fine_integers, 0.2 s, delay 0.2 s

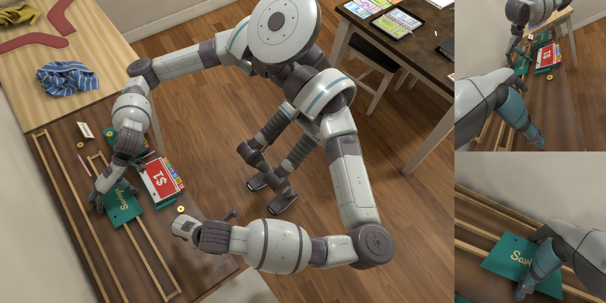R 842 -60 23, 3 15 -99, 100 -9 2, 119, tips 21 -14 151, 30 130 153, 6 130 154. L 717 246 88, 0 1 -100, -37 93 0, 83, tips 21 14 152, 21 -124 154, 9 -54 93. Camera 874 633 1218, -34 -43 -83, -80 60 1
84194,-6045,2344,-22503,-20513,-1980,11900,2142,-1431,15142,3030,12997,15318,552,13017,15409,71722,24620,8790,-5947,30793,88,8269,2118,1364,15187,2150,-12441,15435,873,-5448,9316

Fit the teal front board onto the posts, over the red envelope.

83972,-5797,3767,-22857,-21637,-184,11900,2145,-1443,15219,3023,13005,15314,546,13061,15414,71724,24634,8793,-5949,30791,85,8260,2129,1324,15202,2141,-12897,15262,875,-5451,9286
